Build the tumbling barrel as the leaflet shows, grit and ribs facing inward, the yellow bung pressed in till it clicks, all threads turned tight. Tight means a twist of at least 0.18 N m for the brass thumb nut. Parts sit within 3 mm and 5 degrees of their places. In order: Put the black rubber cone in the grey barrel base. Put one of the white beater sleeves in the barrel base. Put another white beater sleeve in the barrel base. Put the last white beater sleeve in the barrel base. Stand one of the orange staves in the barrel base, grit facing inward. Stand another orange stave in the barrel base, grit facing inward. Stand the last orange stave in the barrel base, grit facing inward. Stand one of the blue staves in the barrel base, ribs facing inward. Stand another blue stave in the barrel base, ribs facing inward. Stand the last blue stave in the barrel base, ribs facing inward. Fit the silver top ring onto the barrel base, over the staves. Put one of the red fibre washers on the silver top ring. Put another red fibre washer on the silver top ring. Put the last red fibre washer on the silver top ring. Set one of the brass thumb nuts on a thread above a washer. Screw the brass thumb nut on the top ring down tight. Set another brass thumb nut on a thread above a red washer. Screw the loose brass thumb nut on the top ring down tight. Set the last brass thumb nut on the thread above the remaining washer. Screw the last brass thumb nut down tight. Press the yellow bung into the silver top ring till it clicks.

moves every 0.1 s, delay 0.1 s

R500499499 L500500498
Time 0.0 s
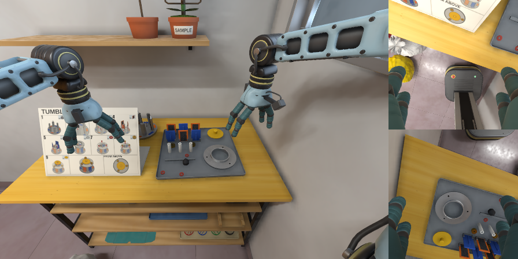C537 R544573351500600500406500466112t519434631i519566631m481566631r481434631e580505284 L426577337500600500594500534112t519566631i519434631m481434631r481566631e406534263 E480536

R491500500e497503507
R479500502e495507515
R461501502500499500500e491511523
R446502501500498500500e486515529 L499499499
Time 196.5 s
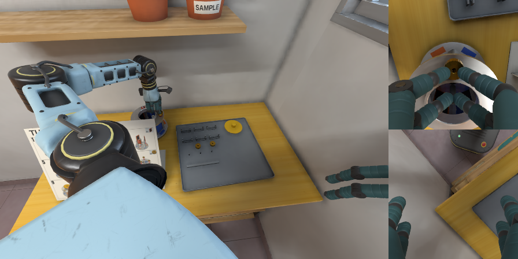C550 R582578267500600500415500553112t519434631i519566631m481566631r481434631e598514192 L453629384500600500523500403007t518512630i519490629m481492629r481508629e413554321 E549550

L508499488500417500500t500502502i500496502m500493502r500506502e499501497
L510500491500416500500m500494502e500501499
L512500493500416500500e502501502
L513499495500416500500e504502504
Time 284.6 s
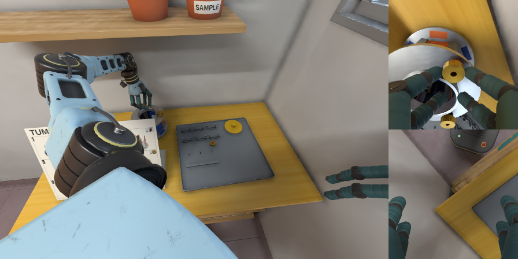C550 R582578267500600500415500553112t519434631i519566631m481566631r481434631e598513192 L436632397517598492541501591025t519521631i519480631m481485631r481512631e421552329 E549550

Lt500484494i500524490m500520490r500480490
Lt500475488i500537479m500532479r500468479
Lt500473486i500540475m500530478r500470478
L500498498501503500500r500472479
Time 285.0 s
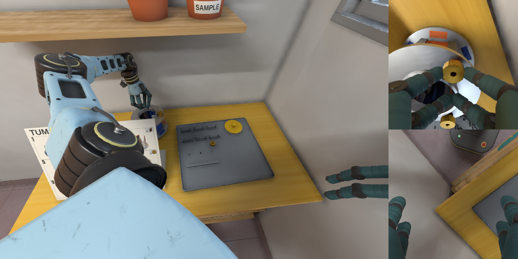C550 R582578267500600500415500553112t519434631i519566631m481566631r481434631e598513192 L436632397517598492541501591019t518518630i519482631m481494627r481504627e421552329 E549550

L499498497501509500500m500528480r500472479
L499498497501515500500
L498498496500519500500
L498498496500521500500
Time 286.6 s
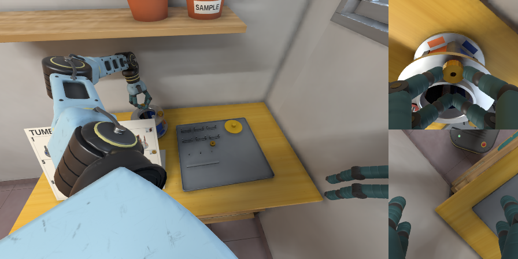C550 R582578267500600500415500553112t519434631i519566631m481566631r481434631e597513192 L435632396512598485576500565018t520517630i519482631m481494627r481504627e423554330 E549550

Lt499485494i501524489m500517490r500483490
Lt500499499i500502499m500502499r500498499
Lt500502500i500498500m500498500r500502500
Lt500503500i500497500m500497500r500503500
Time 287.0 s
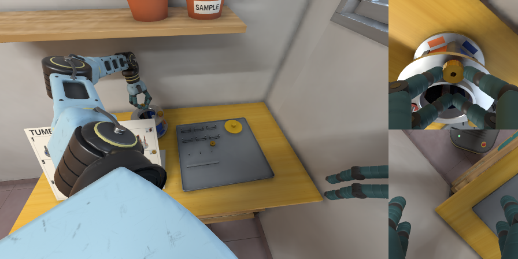C550 R582578267500600500415500553112t519434631i519566631m481566631r481434631e597513192 L435632396512598485576500565022t520519630i519481631m481492628r481506628e423554330 E549550

hold
hold
Li500501500
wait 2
L501486498t499503501i500498500m500491502r500511502
L505474496501499500500t499504501i500497500m500489503r500513503
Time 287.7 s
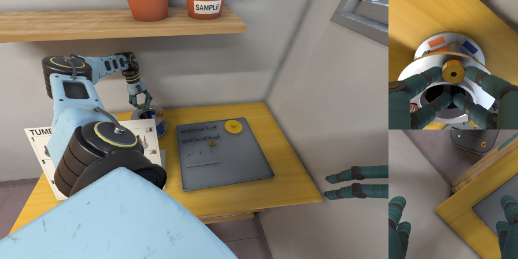C550 R582578267500600500415500553112t519434631i519566631m481566631r481434631e598513192 L435631395512598485577500564026t520521630i519480631m481489628r481509628e423554330 E549550

L522469489m500489503r500513503
L542473479501498501500t499500500m500492502
L559483471r500505501
L569493467500497501500
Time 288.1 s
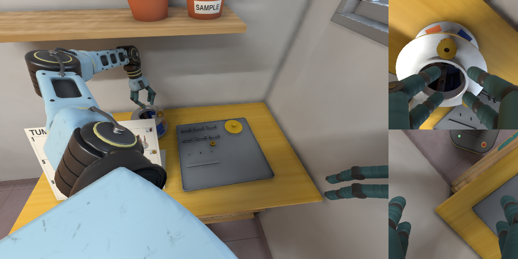C550 R582578267500600500415500553112t519434631i519566631m481566631r481434631e598513192 L444623391511598487576500566031t519524631i519477631m481478631r481521631e419548327 E549550

L573501465500497500500
L574507464500497500500m500499500
L574510464501497500500r500501500
L574513463501497500500
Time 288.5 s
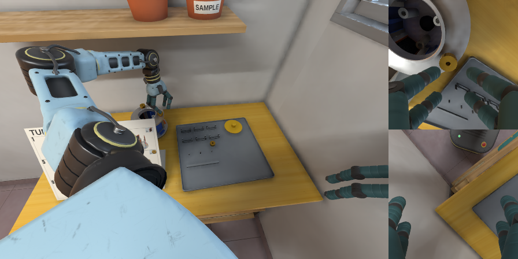C550 R582578267500600500415500553112t519434631i519566631m481566631r481434631e597513192 L466625382510599487574501568030t518523631i519477631m481477631r481523631e419548327 E549550

L574515464501497500500
L574517464
L573519465501497499500
L573520465501497500500
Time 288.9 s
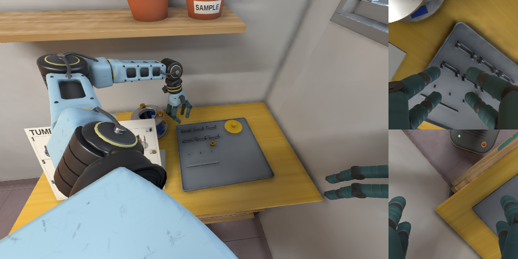C550 R582578267500600500415500553112t519434631i519566631m481566631r481434631e597513192 L489630371510599489572501570030t518523631i519477631m481477631r481523631e425555332 E549550

L572522465501497500500
L571524466501497500500e541537517
L568527467
L563529469501498500500
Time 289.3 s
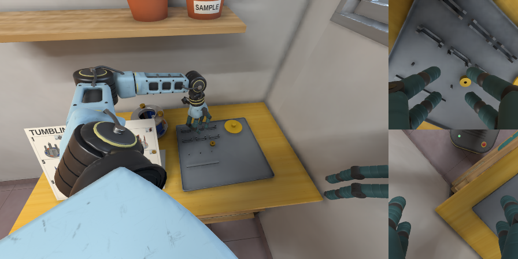C550 R582578267500600500415500553112t519434631i519566631m481566631r481434631e597513192 L510637362510599489569501572030t518523631i519477631m481477631r481523631e436566337 E549550

L550529475501498500500
L536526482
L520519488
hold
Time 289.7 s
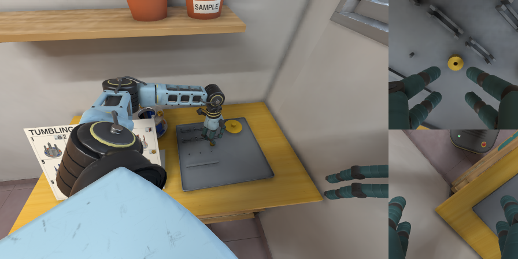C550 R582578267500600500415500553112t519434631i519566631m481566631r481434631e597513192 L523646355509599490568501573030t518523631i519477631m481477631r481523631e446574339 E549550

hold
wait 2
L500499499
hold
L500499499e502494502
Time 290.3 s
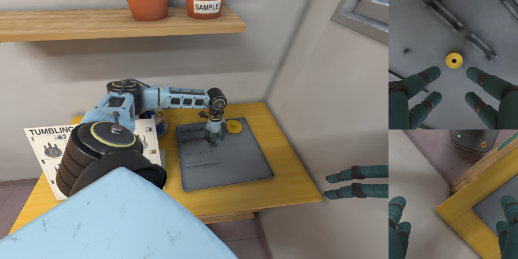C550 R582578267500600500415500553112t519434631i519566631m481566631r481434631e597513192 L524647355510599490568500573030t518523631i519477631m481477631r481523631e447575339 E549550

Le503488504
Le505483506
Le506480507
Le505481506
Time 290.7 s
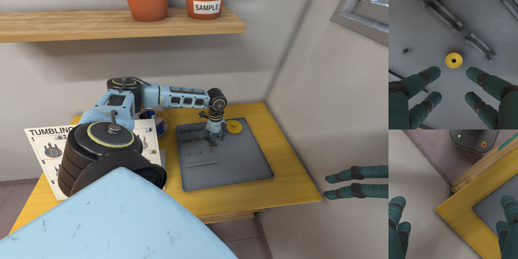C550 R582578267500600500415500553112t519434631i519566631m481566631r481434631e597513192 L525647355510599490568500573030t518523631i519477631m481477631r481523631e448571341 E549550

hold
hold
hold
hold
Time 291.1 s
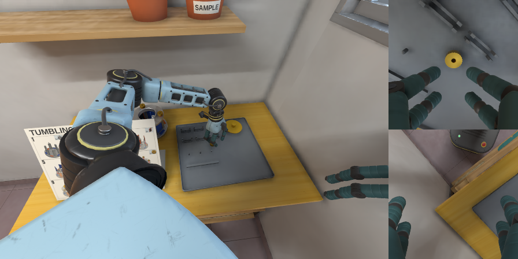C550 R582578267500600500415500553112t519434631i519566631m481566631r481434631e597513192 L524647355510599490568500573030t518523631i519477631m481477631r481523631e449568341 E549550

hold
L500499499
hold
L500500499
L501507499
L501515498501499499500
L501520498
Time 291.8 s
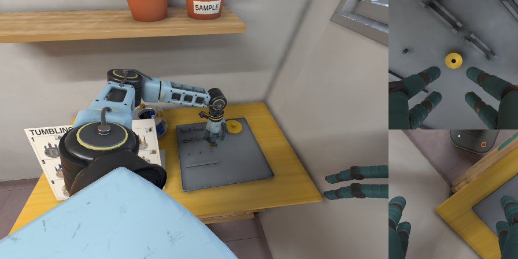C550 R582578267500600500415500553112t519434631i519566631m481566631r481434631e597513192 L525648355510599490568500573030t518523631i519477631m481477631r481523631e449568342 E549550

L501521498
L500519499
L500516499
L500510499
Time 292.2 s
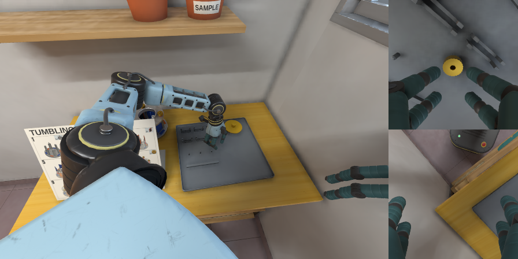C550 R582578267500600500415500553112t519434631i519566631m481566631r481434631e597513192 L525654355511599491567499574030t518523631i519477631m481477631r481523631e451571341 E549550

hold
hold
hold
hold
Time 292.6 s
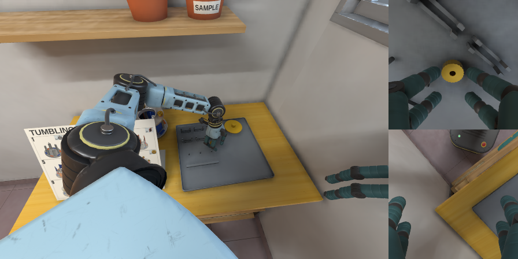C550 R582578267500600500415500553112t519434631i519566631m481566631r481434631e597513192 L525657355511599491567499574030t518523631i519477631m481477631r481523631e451571341 E549550

Lt500491500i500505500m500505500r500495500
hold
Lt500496500r500495500
Lt500502500i500499500m500505500r500495500
L499500498m500505500r500495500
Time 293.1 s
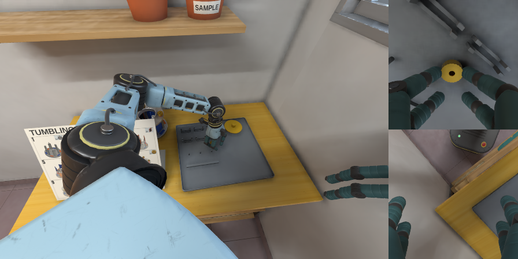C550 R582578267500600500415500553112t519434631i519566631m481566631r481434631e597513192 L525656355511599491567499574023t518518631i519479631m481482631r481518631e451571341 E549550

Lt500497499i500504499m500503499r500497499
Lt500491498i500512497m500508497r500491497
Lt500487495i500519493m500514493r500485493
L500493499t500487495i500520492m500515493r500485493
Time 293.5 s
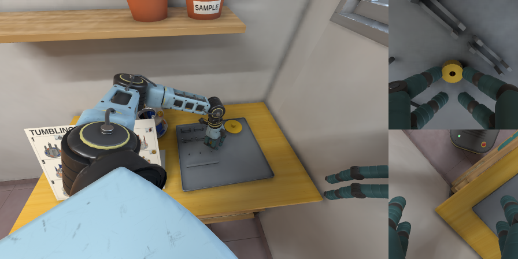C550 R582578267500600500415500553112t519434631i519566631m481566631r481434631e597513192 L525657355511599491567499574020t518517631i519480631m481490628r481509628e451571341 E549550

L500482499t500487495i500521492m500511495r500489495
L489472502500494500500r500493497
L468469506500482500500
L447469510500470500500
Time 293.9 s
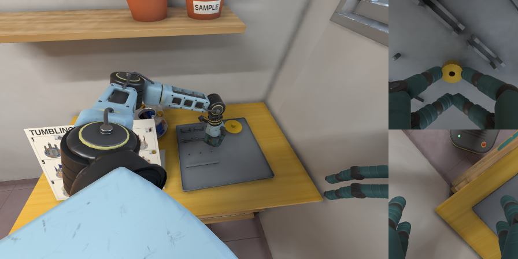C550 R582578267500600500415500553112t519434631i519566631m481566631r481434631e597513192 L522651355511599492563499577019t518516630i519481631m481494627r481506627e447568341 E549550

L431470513500461500500
L423470515499456500500
L419471515499454501500
L418471516499453501500
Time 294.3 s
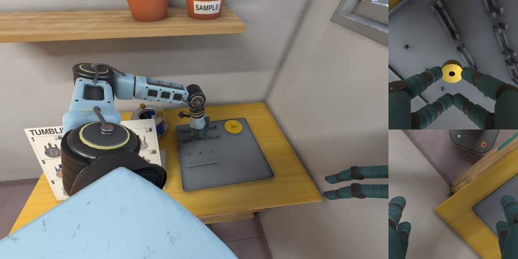C550 R582578267500600500415500553112t519434631i519566631m481566631r481434631e597513192 L501642360514599497526499597019t518516630i519481631m481494627r481506627e428558334 E549550

L418471516500453501500e447468458
L417472516500453501500e455470456
L417473516500453500500e460474454
L416475516499453500500e466477455
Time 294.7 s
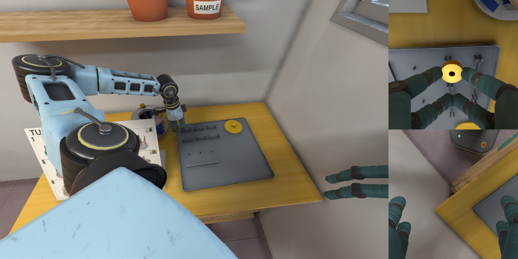C550 R582578267500600500415500553112t519434631i519566631m481566631r481434631e597513192 L476633366513599504477499597019t518516630i519481631m481494627r481506627e413548321 E549550

L416476516500453500500
L417479516500453500500
L418483516500454501500
L426489514500458501500
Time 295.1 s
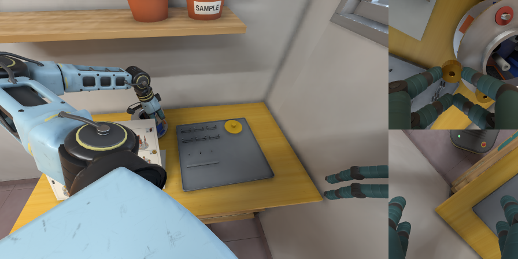C550 R582578267500600500415500553112t519434631i519566631m481566631r481434631e598514193 L451627371510599510433500574019t518516630i519481631m481494627r481506627e405542308 E549550

L441498511500466501500
L459503507500475500500
L477504503
hold
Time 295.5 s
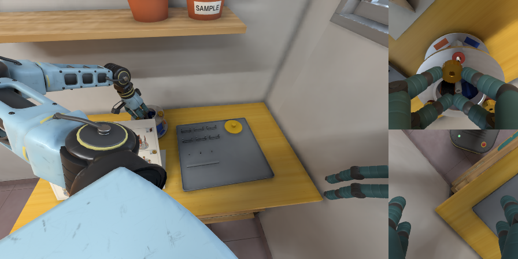C550 R582578267500600500415500553112t519434631i519566631m481566631r481434631e598514193 L435627374507599512414500550019t518516630i519481631m481494627r481506627e404540304 E549550

hold
hold
L499499499500500501500
hold
L500499499
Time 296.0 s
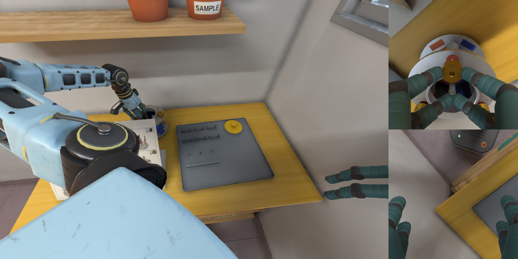C550 R582578267500600500415500553112t519434631i519566631m481566631r481434631e598514193 L434627375506599512412500548019t518516630i519481631m481494627r481506627e403540304 E549550

hold
L501500498
L501503499499500500500
L500505499
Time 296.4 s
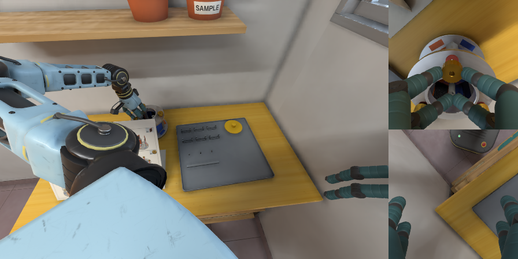C550 R582578267500600500415500553112t519434631i519566631m481566631r481434631e598514193 L434628375506599512413499548019t518516630i519481631m481494627r481506627e404540304 E549550

L500507499e501506504
L500507499
L500507498
L500505498
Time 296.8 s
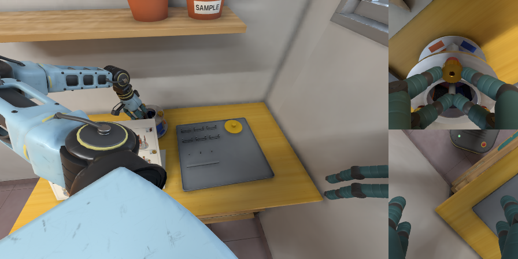C550 R582578267500600500415500553112t519434631i519566631m481566631r481434631e598513192 L435630375506599511413500548019t518516630i519481631m481494627r481506627e404541305 E549550

L500503498
hold
L500501499
hold
L500499499
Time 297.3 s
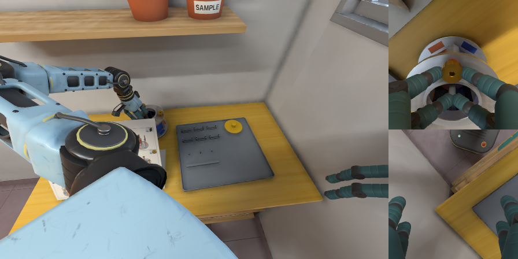C550 R582578267500600500415500553112t519434631i519566631m481566631r481434631e598513193 L435630375506599511413500548019t518516630i519481631m481494627r481506627e404542306 E549550

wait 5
Lt500494498i500511496m500504498r500496498
Lt500499500i500499500m500499500r500499500
Lt500502500i500498500m500498500r500502500
Lt500502500i500498500m500498500r500502500
Lr500502500
hold
L500496499
L500489499i500502500
L500487498
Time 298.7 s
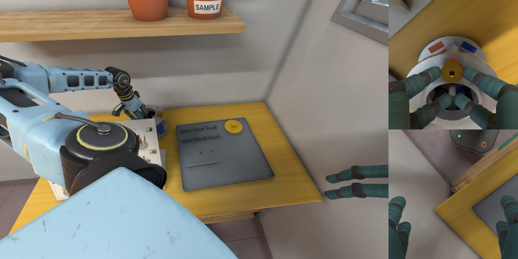C550 R582578267500600500415500553112t519434631i519566631m481566631r481434631e598513192 L435630375506599511413500548025t518519630i519478631m481491627r481508627e404541305 E549550

L500489498t500499500
Lm500495501r500505501
L500497499t500501500m500492503r500508502
Lm500491503r500509503
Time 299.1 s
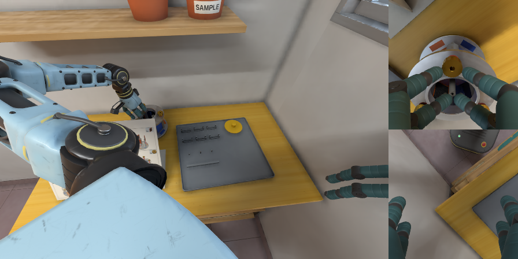C550 R582578267500600500415500553112t519434631i519566631m481566631r481434631e598513193 L435627375506599511412500548022t518518630i519480631m481489627r481511628e404541305 E549550

Lm500493503r500507503
Lt500501501r500505502
L501500499497500502500t500497501i500505500m500502501r500498501
L502502499491500505500t500496500
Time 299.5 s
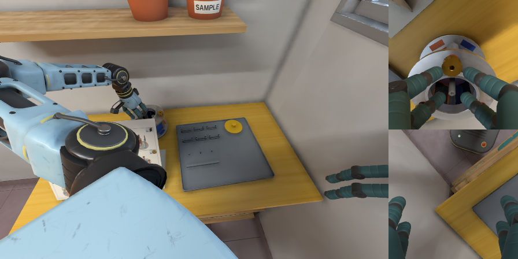C550 R582578267500600500415500553112t519434631i519566631m481566631r481434631e598513192 L435627375506599511412500548024t518520631i519480631m481482631r481518631e404541305 E549550

L502503500489500507500t500495500i500505500
Lt500496499i500505499m500505499r500495499
L501501499495499503500t500499500i500501500m500501500r500499500
hold
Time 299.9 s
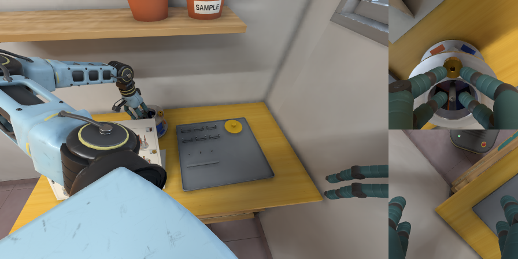C550 R582578267500600500415500553112t519434631i519566631m481566631r481434631e597513192 L435628375500600501413500549012t518514631i519486631m481486631r481514631e406542310 E549550

hold
hold
L500499499
L500502499500501500500
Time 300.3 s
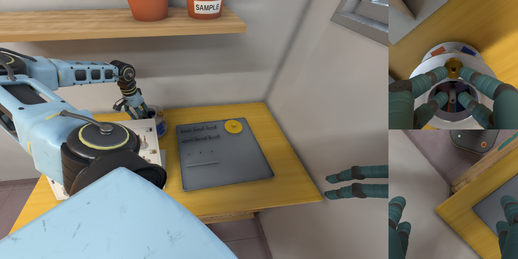C550 R582578267500600500415500553112t519434631i519566631m481566631r481434631e598513193 L435628375500600500412500548013t518515631i519485631m481486631r481514631e406542311 E549550

L500506499
L502508497500514500500
L505506494500537500500
L507505491500560500500e499502499
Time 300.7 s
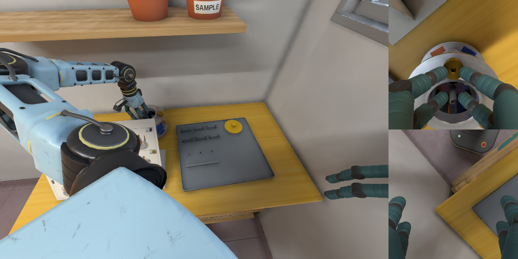C550 R582578267500600500415500553112t519434631i519566631m481566631r481434631e597513193 L435629375500600500415500553013t518515631i519486631m481486631r481514631e407542311 E549550

L507505489500575500500e497503496
L505505487500582500500m500501500r500499500e496502494
L503505486500584500500t500497499i500505498m500506498r500494498e495502492
L500505485500585500500t500493498i500510497m500510496r500489496
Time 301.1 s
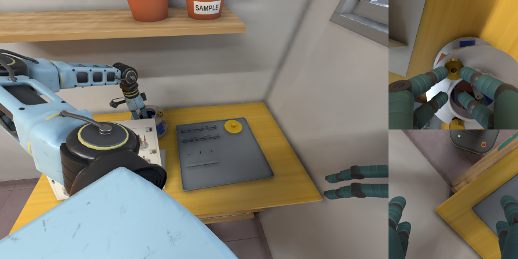C550 R582578267500600500415500553112t519434631i519566631m481566631r481434631e597514193 L437630372499600500474499596013t519515631i519486630m481486631r481514631e405543310 E549550

L497504485499585499500t500493498i500511496m500511496r500489496
L494504486499586499500t500493498
L491505488499586499500m500504499r500496499e495498489
L489505490499586499500t500496499i500506498m500501499r500499499e495501490
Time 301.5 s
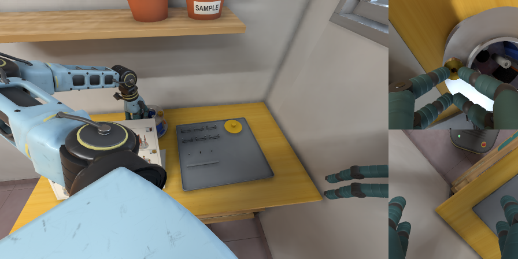C550 R582578267500600500415500553112t519434631i519566631m481566631r481434631e597514193 L436629368499600501558500581009t519513630i519488630m481493628r481506628e404541307 E549550

L487505493499585500500t500498500i500505499m500499500r500501500e495503491
L486505495499585500500t500499500i500503499m500498500r500502500e496504493
L486505498499585500500i500502500m500498501r500502501e497504495
L486505501499586500500e498504497
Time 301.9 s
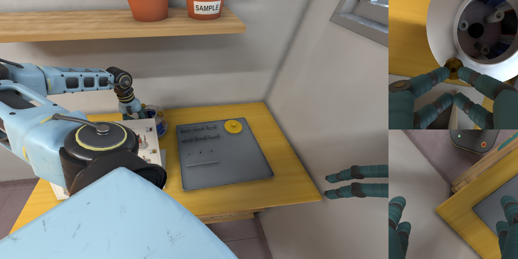C550 R582578267500600500415500553112t519434631i519566631m481566631r481434631e597514194 L433630367500600501600500506009t519513630i519487630m481492628r481508629e402542304 E549550

L487505504499586500500i500504499m500500501r500499500e500506502
L489505507499586500500t500499500m500501500e501505504
L491505510499585500500e502507507
L494502509499572501500r500501500e502506507
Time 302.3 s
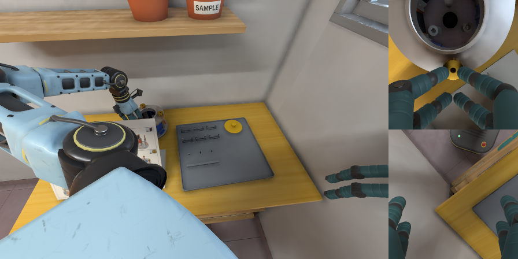C550 R582578267500600500415500553112t519434631i519566631m481566631r481434631e597514193 L429629368501600501568500427009t519512629i519487629m481492629r481508629e402543303 E549550

L497498506499549501500i500503500m500499500
L499496501499514501500
L502496495499476501500t500500501
L504496491500448500500i500502500r500501501e499496496
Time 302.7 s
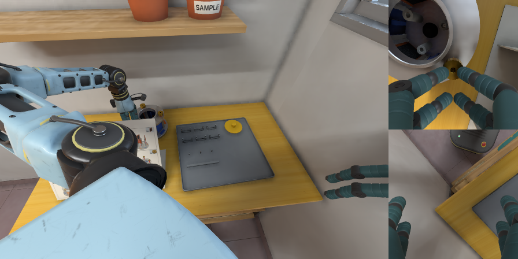C550 R582578267500600500415500553112t519434631i519566631m481566631r481434631e598513193 L428629369501600500527500404009t519513630i519488630m481491629r481509629e403544303 E549550

L507497488500431500500t500501500i500501500m500498501r500502501e499494495
L508498489500425500500i500501500e499496496
L510498491500422500500t500501500i500501500m500497501r500502501e501496500
L512499494500421500500t500501501i500498500m500496501r500505501e501496501
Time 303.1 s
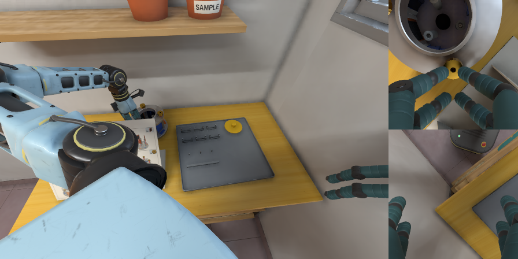C550 R582578267500600500415500553112t519434631i519566631m481566631r481434631e598513192 L430628367500600500582500443010t519513630i519487631m481490630r481510630e402542302 E549550

L513499496500421500500m500496501r500504501e502498504
L513500499500421500500i500498501e503499507
L512499502500421500500e504499509
L511499504500421500500e504500509
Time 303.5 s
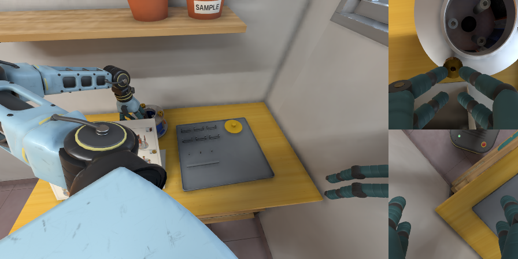C550 R582578267500600500415500553112t519434631i519566631m481566631r481434631e598513193 L434629366500600500598500521013t519514631i519485631m481486631r481514631e403541304 E549550

L510499506500420500500e505501511
L508500508500420500500e506501512
L506500510500420500500e506501512
L504499511500421500500e506502512
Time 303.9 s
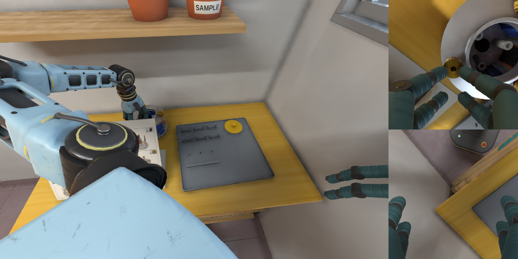C550 R582578267500600500415500553112t519434631i519566631m481566631r481434631e597514193 L437629368500600500550500587013t519514631i519485632m481486631r481514631e405541307 E549550

L502499511500421500500e506503512
L498499511500421500500e505503510
L496499510500421500500e504502508
L493499510500421501500e504501507
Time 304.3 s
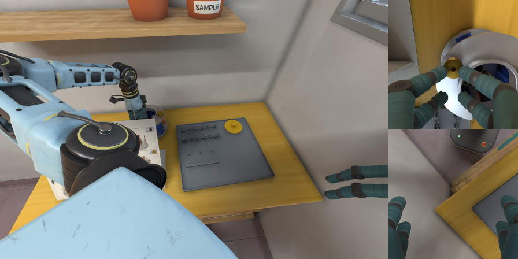C550 R582578267500600500415500553112t519434631i519566631m481566631r481434631e597513192 L437629372500600500469500595013t519514631i519485632m481486631r481514631e406542310 E549550

L491499508500421501500e503500505
L490499506500421501500e503498504
L488499504501421500500e501498501
L488499501501421500500e500497499
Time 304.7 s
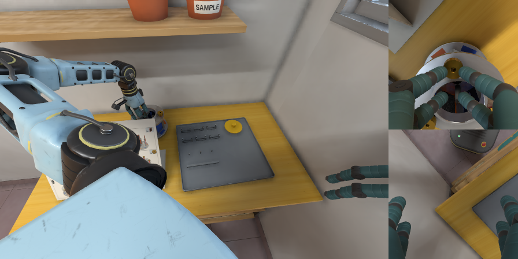C550 R582578267500600500415500553112t519434631i519566631m481566631r481434631e597513192 L435628375500600499409500542013t519514631i519485632m481486631r481514631e407542311 E549550

L487499498501421500500e499496497
L489502497500433500500e500497499
L493506497500455500500
L498508498500489500500
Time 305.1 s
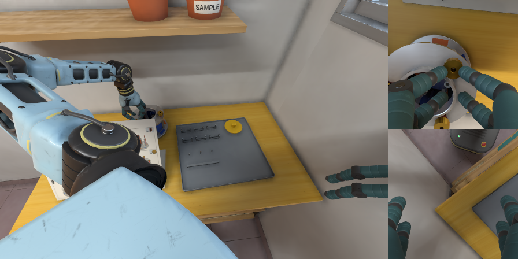C550 R582578267500600500415500553112t519434631i519566631m481566631r481434631e598513192 L431629375500600500406500466013t519514631i519485632m481486631r481514631e407541310 E549550

L504507500500527500500
L509506501500555500500
L512506500500572500500t500501500e501507504
L513506498500579500500e500507502
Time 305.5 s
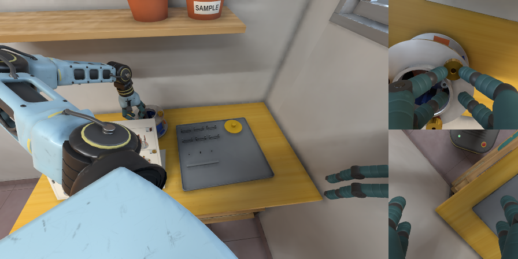C550 R582578267500600500415500553112t519434631i519566631m481566631r481434631e597514193 L432629376500600499401500487013t519514631i519486631m481486631r481514631e407541312 E549550

L512505495500582500500e499506500
L511505492501583500500t499500501i500499500e498504498
L510505490501583500500
L507505488500583499500
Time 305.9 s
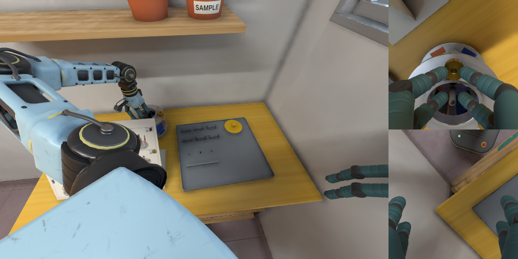C550 R582578267500600500415500553112t519434631i519566631m481566631r481434631e597513193 L436629375499600500424500565013t519515630i519486631m481486631r481514631e407543312 E549550

L505505487500583499500
L503505486500584499500e495499491
L500505485500584499500e494499489
L497505485499584499500t500501501i500500501e494501489
